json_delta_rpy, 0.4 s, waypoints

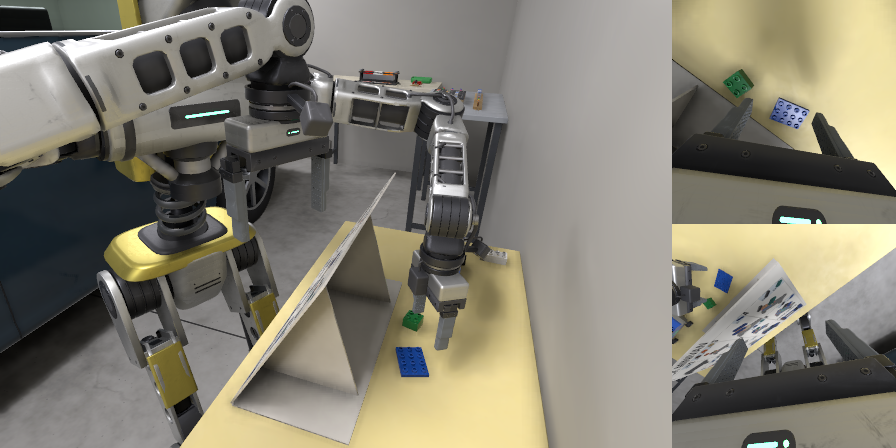R 340 -35 322, 0 0 -100, 0 -100 0, 110. L 439 199 70, 0 0 -100, 84 -54 0, 84. Base. Camera 690 -303 532, -62 64 -45, 71 70 3

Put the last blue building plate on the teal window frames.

{"right": {"position": {"x": 0.0, "y": -0.1, "z": -0.3}}, "left": {"position": {"x": 0.4, "y": -33.4, "z": -25.3}, "rotation": {"roll": 0.0, "pitch": 0.1, "yaw": -11.8}}, "base": {"forward": -0.2, "left": 0.1, "turn_left": 0.0}}
